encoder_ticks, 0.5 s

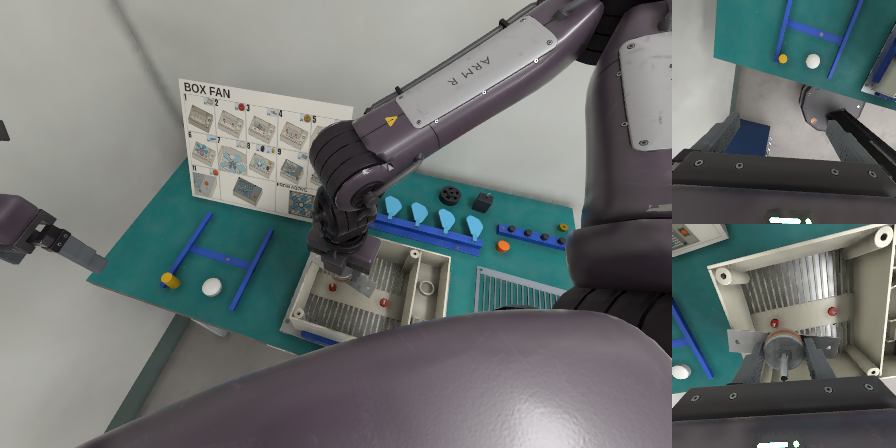R joints 114 30 -121 132 -63 3 50, 326 -103 141, 1 0 -100, -68 -73 -1, 49. L joints 150 58 -136 121 -82 28 -62, 400 287 298, 0 -1 -100, -42 -91 0, 110. Torso joints 754. Base. Camera 121 -21 651, 51 -17 -85, -32 -95 0
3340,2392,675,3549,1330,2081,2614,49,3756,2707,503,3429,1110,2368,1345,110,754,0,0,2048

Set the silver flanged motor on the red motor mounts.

3195,2458,626,3541,1339,1914,2342,33,3755,2707,503,3430,1111,2367,1346,110,754,0,0,2048
